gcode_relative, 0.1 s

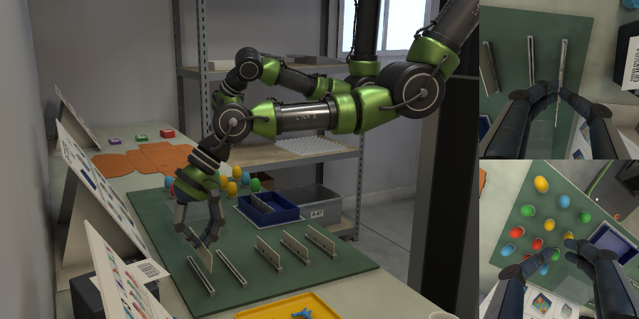R 450 -349 967, 0 0 -100, -64 77 0, 16, tips 0 -17 145, 12 16 146, -12 16 146. L 675 62 886, 0 -1 -100, 100 0 0, 0, tips 0 7 144, 12 -7 146, -12 -7 146. Base. Camera 905 803 1266, -38 -88 -27, -92 40 -2

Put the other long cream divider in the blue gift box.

T1 G91 G1 X0.0 Y0.0 Z0.0 A0.0 B0.0 C0.0 S16.1
T2 G91 G1 X-16.9 Y-14.1 Z2.3
